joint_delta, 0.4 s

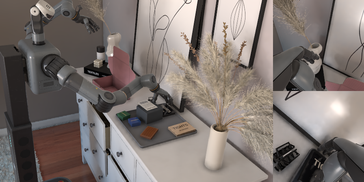R joints 37 51 -38 87 37 -60 41, 726 -308 995, 0 -2 -100, 100 -7 0, 96, tips 17 -11 122, 29 104 124, 6 105 124, -18 105 121. L joints 29 90 16 124 -98 86 -83, 515 220 1367, 39 -50 -77, -75 -66 4, 96, tips 17 13 122, 29 -106 123, 6 -107 125, -18 -107 121. Torso joints 773. Base. Camera -302 -1630 1922, 48 75 -45, 85 -53 3

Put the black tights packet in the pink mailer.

R486502500508492507505499t500502501i500498500m500498500r500498500
